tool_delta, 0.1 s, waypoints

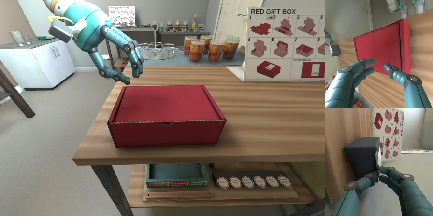R 720 178 199, -4 10 99, -3 -100 10, 0, tips 0 -7 146, 12 8 146, -12 8 146. L -75 119 288, 61 78 -9, -77 62 14, 20, tips 0 19 145, 12 -18 146, -12 -18 147. Base. Head -4 37. Camera 257, 0 60 80, 100 0 0

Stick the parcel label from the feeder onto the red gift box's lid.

R500500499500500500501t500511495i500493497m500493497 L500500500500500501501t500501500i500500500m500500500 B500500500 E501500
